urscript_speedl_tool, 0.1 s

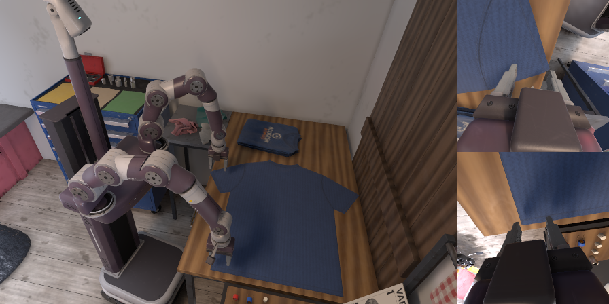R 2 1009 586, 0 100 0, 98 0 -19, 53. L -20 1008 1103, 0 100 0, -98 0 19, 64. Base. Camera 1865, 2 64 77, 100 -3 0

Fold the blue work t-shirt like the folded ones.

speedl(in_tool([-0.001, -0.002, 0.032, 0.00, 0.00, 0.00]), a=5) # right
rq_move(111) # right
speedl(in_tool([-0.006, -0.005, 0.033, 0.00, 0.00, 0.00]), a=5) # left
rq_move(81) # left
set_base([0.000, 0.000, 0.00])
